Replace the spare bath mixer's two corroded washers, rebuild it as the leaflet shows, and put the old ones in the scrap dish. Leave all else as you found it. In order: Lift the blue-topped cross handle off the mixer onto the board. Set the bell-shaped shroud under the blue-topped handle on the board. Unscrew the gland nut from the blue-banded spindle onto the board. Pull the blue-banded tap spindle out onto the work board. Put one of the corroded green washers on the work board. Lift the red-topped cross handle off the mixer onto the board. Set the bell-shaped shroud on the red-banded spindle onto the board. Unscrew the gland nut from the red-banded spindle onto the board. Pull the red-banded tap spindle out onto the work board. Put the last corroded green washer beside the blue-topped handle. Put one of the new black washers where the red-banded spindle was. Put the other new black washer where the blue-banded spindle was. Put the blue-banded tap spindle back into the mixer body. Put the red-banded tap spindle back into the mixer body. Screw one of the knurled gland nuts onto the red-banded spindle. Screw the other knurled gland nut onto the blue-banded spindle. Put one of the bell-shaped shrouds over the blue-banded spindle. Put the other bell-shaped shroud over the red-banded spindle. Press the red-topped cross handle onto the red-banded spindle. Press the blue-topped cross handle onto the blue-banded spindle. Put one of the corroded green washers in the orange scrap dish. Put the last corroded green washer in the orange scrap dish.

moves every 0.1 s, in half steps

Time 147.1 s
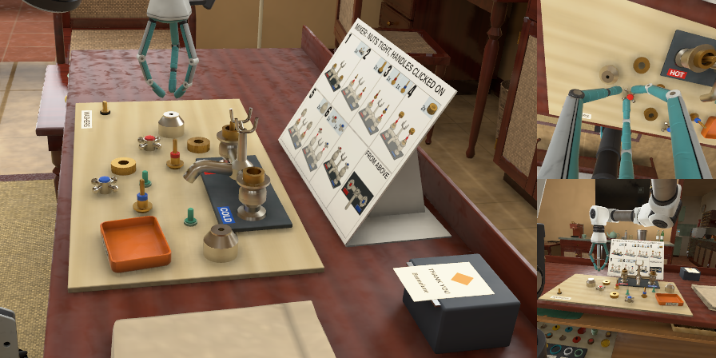C527 R453624590500600500492500400021t500483699i515508699m485509700e426550503

R401520585500544500500
R402522584498544501500
R402524584500544500500
R402526584500546500500
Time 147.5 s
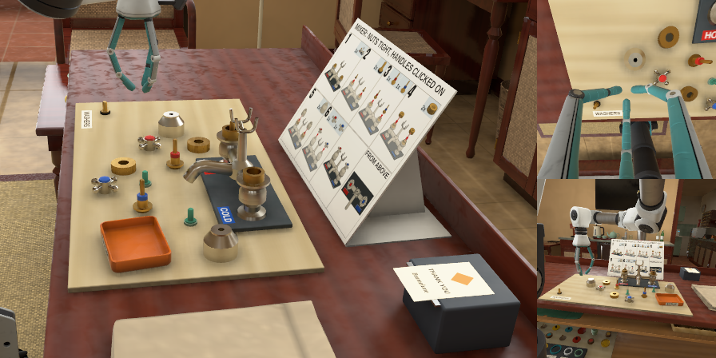C527 R436628604500600500465500406021t500483699i515508699m485509700e423555515

R401530582500546500500e466538570
R404530580500546500500e462538571
R415532570500544500500
R429530560500544500500
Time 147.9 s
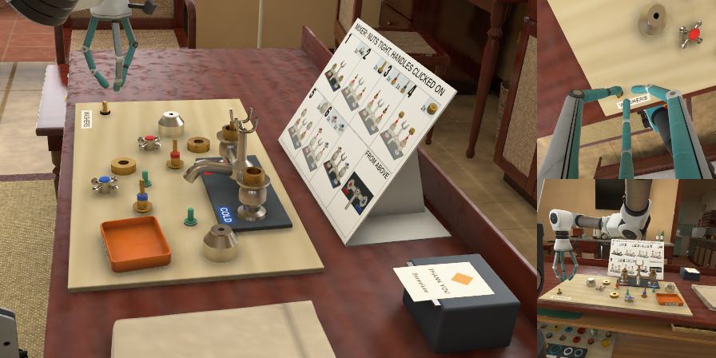C527 R420633618500600500440500420021t500483699i515508699m485509700e416562528

R451528542500544500500
R470526526502542499500
R484518512502530499500
hold
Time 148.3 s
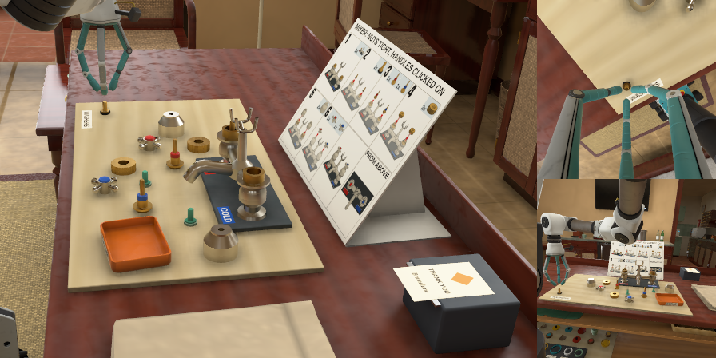C527 R415637622500600500423500436021t500483699i515508699m485509700e412566533

hold
hold
R497524502
R497546502
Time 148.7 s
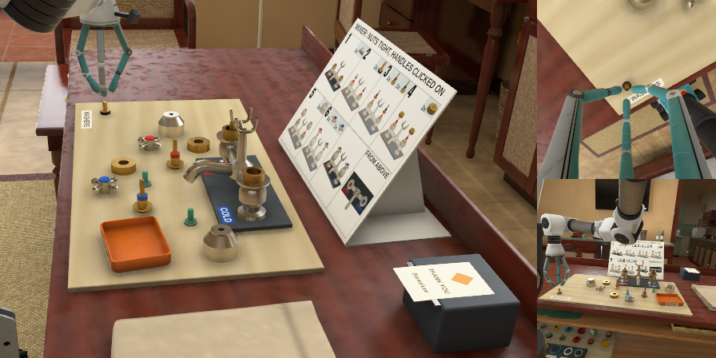C527 R415639622500600500423500436021t500483699i515508699m485509700e412566533

R496554501
R498544501
R498526501
hold
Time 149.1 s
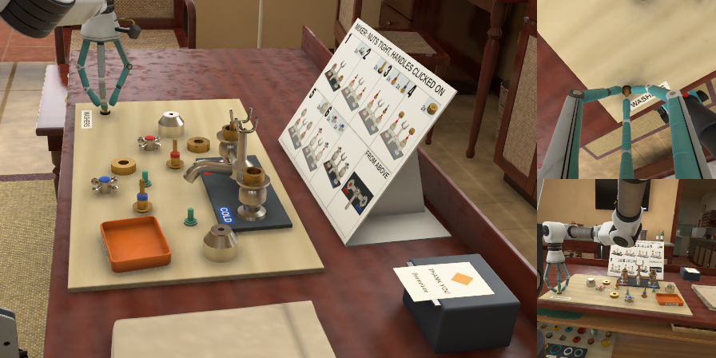C527 R415646622500600500423500436021t500483699i515508699m485509700e410569533

hold
Rt500502500i498499500m503498499
R497502500t500505500i496498500m505497499
Rm505497500
Rt500505500i496498500m504498500
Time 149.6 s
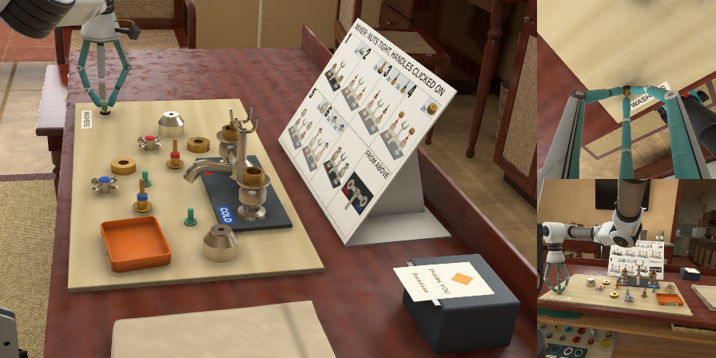C527 R414646622500600500423500436013t500488699i512506699m489506699e410569533

Rt500505500i496498500m503498500
Rt500505500i496498500m504498500
Rt500499500i501500500m504498500
Rt500503499i496498499m503498499
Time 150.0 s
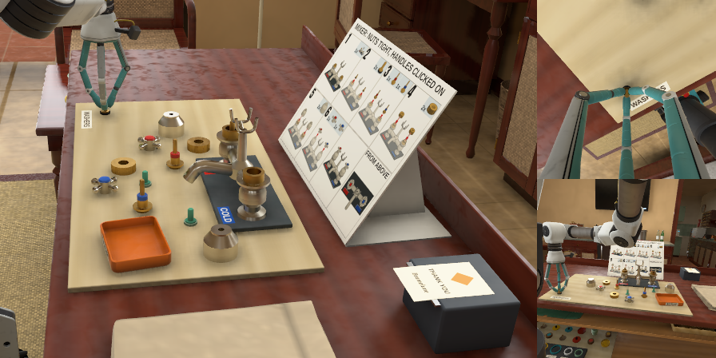C527 R415646622500600500423500436008t500490700i510506700m492505700e410569533

Rt500506498i493496497m506496497
Rt500506498i494497498m503498498
Rt500504498m504498498
Ri495496498
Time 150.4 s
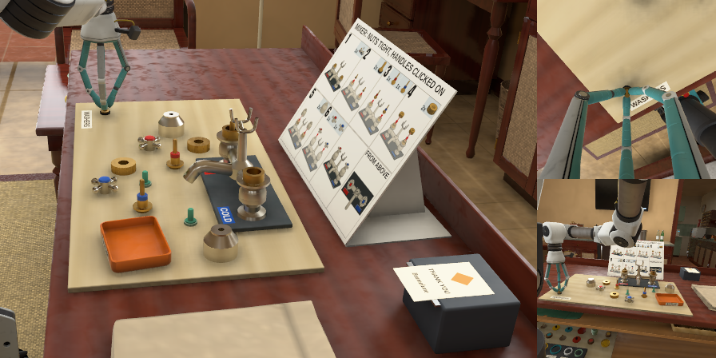C527 R414646622500600500423500436007t500491699i509506699m492505699e410569533

Rt500503499m504497498
hold
R498498501
R498484501
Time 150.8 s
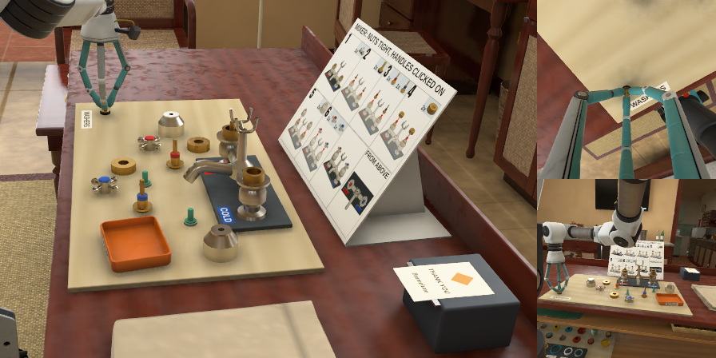C527 R414646622500600500423500436007t500491699i509505699m492504699e410569533

R498468501
R497460502t500505499i494496498
R498464501
R498478501m505497498
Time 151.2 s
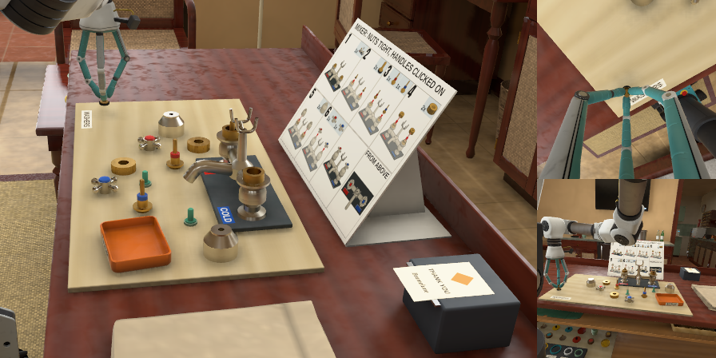C527 R414640623500600500423500436006t500491700i509505699m492504699e411567533

R498490501t500505498
Ri494496497
hold
Ri493495497
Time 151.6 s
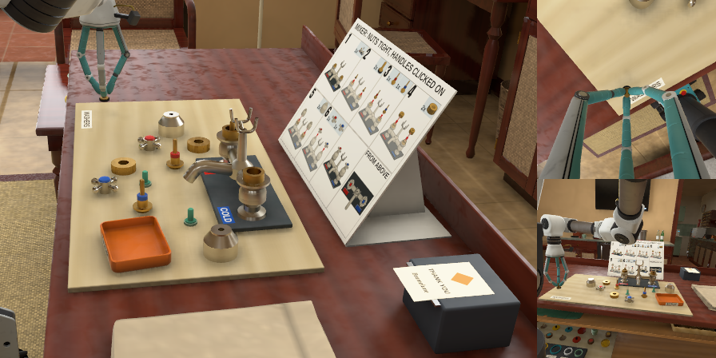C527 R414638623500600500423500436006t500491699i509505699m492505699e412566533

R499500498
R510486486
R522468469500502500500
R544450444500504500500e526486447
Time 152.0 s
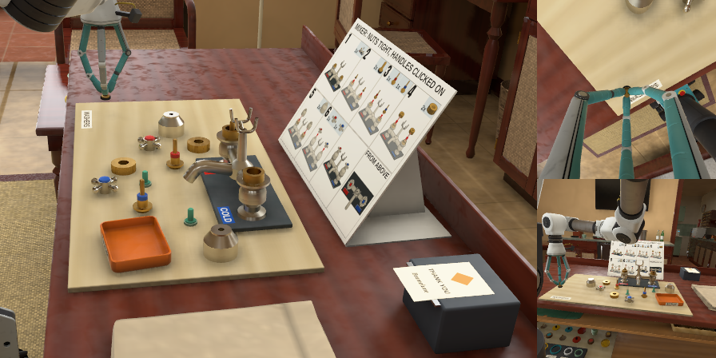C527 R416636620500600500423500436006t500491699i509505699m492505699e413565531

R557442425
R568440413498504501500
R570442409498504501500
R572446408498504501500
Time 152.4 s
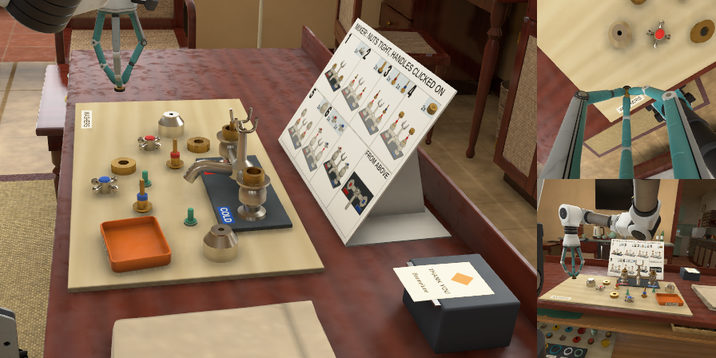C527 R428625606500600500421500438006t500491699i509505699m492505699e419562517

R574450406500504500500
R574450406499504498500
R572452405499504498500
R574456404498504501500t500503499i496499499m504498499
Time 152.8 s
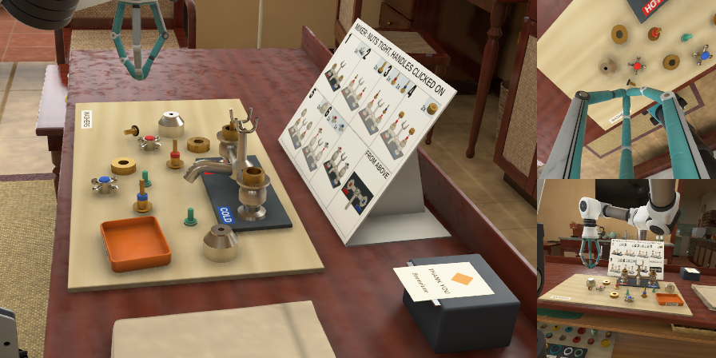C527 R442616589500600500420501440000t500494698i506502698m495503698e423556502

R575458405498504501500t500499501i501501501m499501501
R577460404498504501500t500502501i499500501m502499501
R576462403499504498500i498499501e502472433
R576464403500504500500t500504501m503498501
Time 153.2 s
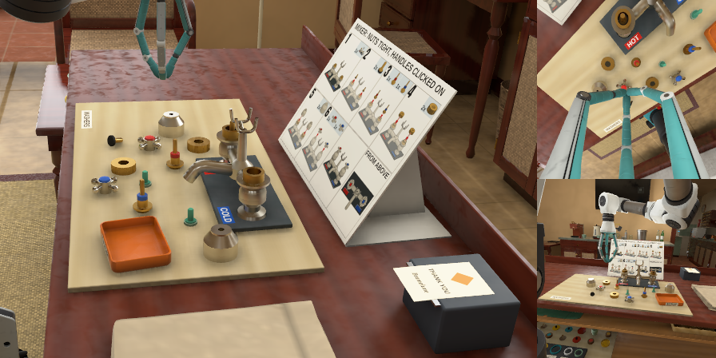C527 R456609571500600500418500442000t500494700i506503699m494503700e425550489

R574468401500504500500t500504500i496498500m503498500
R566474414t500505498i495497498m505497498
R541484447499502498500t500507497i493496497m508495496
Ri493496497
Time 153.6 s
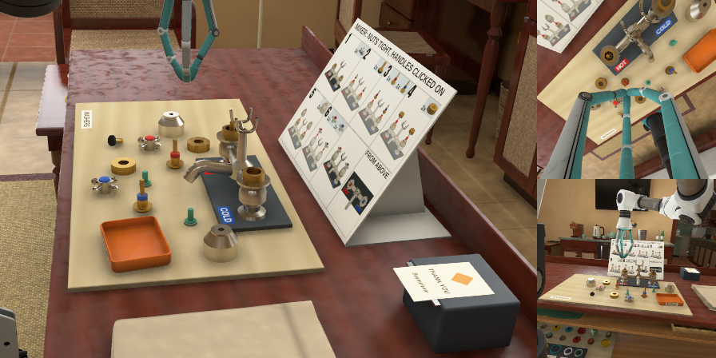C527 R468604556500600501417500444000t500495700i505503700m495503700e424545479

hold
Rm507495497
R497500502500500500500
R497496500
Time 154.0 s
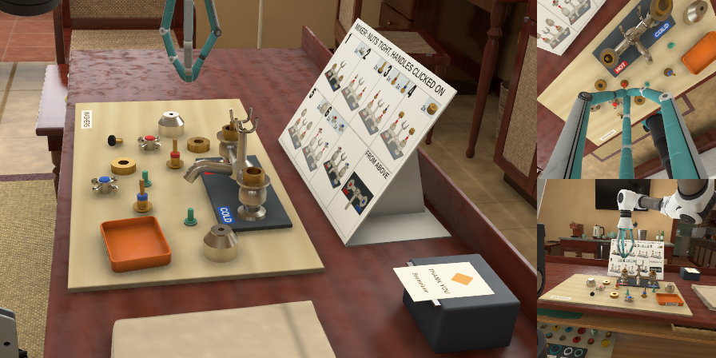C527 R468604555500600500417500444000t500495700i505503700m495503700e424545479

R494492502500504500500t500506498
R478492513500516500500t500500499i498499499m502498499
R459502529500530500500t500491499i506504499m493504499
R435524546500540500500t500486500i511506500m488507500
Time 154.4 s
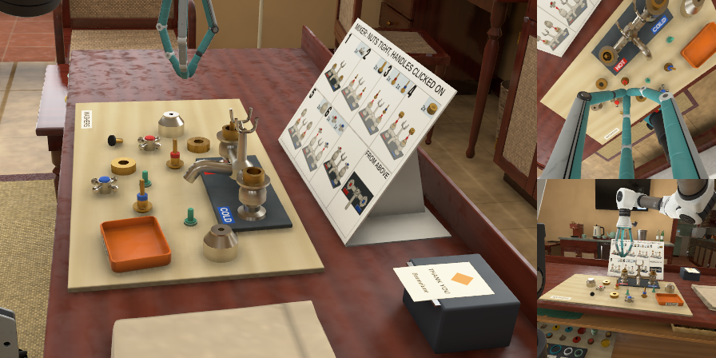C527 R466603557500600501413500451001t500493699i506504699m494504700e424546479

R420546557499542498500m489506500
R411562561498544501500
R411568561500544500500t500498500
R411574558500544500500
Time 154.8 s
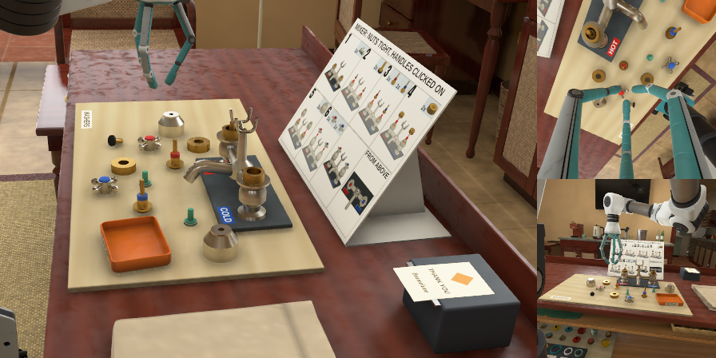C527 R451612567500600500403500476025t500481700i516509700m483510700e422554484

R416576557500542500500
R419578555500542500500
R422578553500542500500
R432574546500544500500
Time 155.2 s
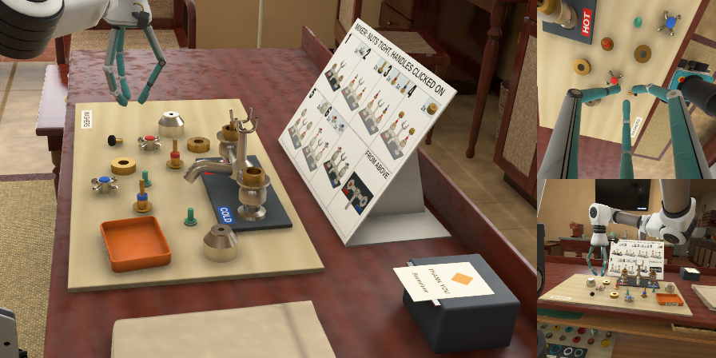C527 R436626577500600500400500503026t500481700i516509700m483510700e417564491

R447566535500544500500
R465552523500544500500
R479538512500540500500
R492520506502526499500
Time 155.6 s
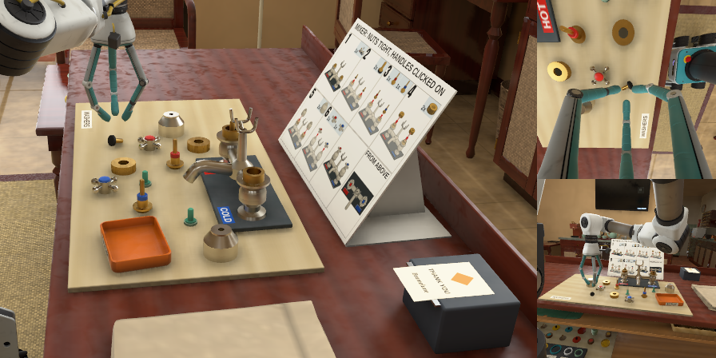C527 R429636582500600499404500530026t500481700i516509700m483510700e413571495

R495508503
hold
hold
hold
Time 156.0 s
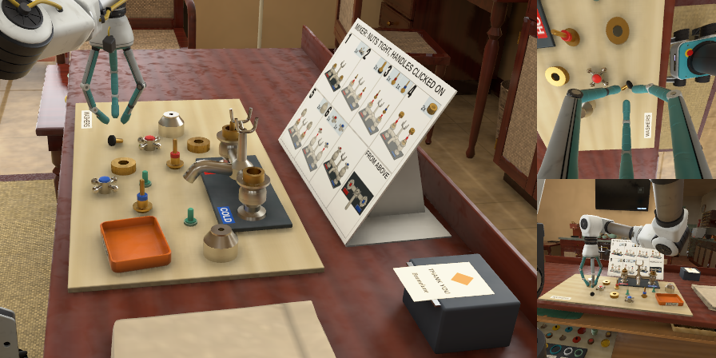C527 R429637582500600500406500534026t500481700i516509700m483510700e412572495

R507512510500496500500
R514524520500492500500
R520532525500488500500
R520532525500488500500
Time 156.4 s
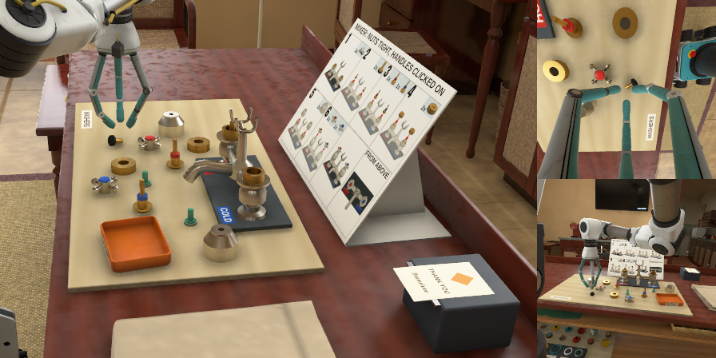C527 R432641585500600500404500530026t500481700i516509700m483510700e412572498

R514526517
R504522509
R500520503
R497520500
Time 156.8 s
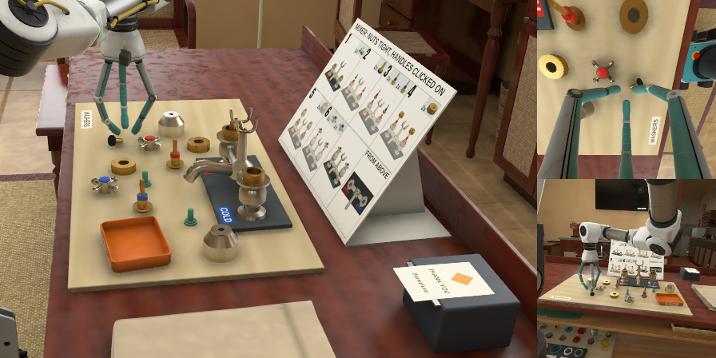C527 R433645587500600500404500527026t500481700i516509700m483510700e412573500

R494516499
R493510497
R492504496
R492502496i501501500
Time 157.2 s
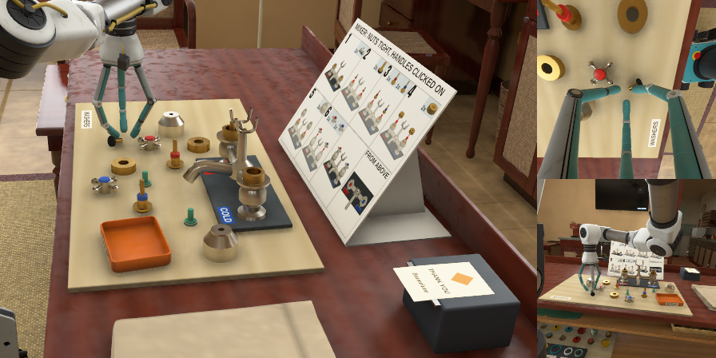C527 R432646586500600500404500527025t500481700i516509700m483510700e411574499

R492498496i501501500
R492498496
R494498495
R495498496
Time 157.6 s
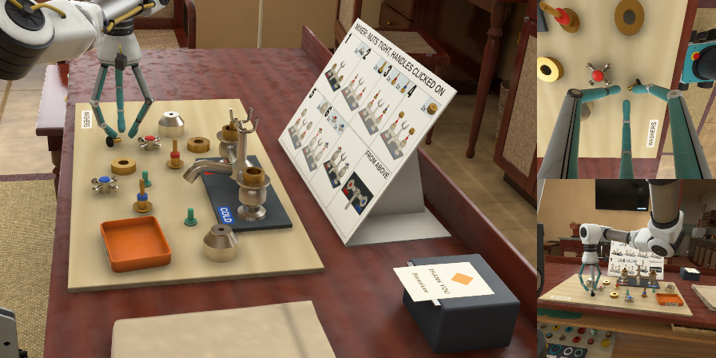C527 R431646585500600500404500527026t500481700i516509699m483510700e411574498

R493498497
R493498497
R492500496
R492500496
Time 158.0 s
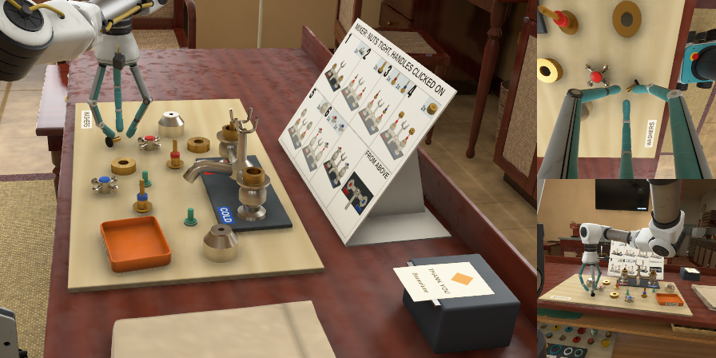C527 R431645584500600500404500527026t500481700i516510699m483510700e411574497

R492500496
R492500496
R492500496
R492500496
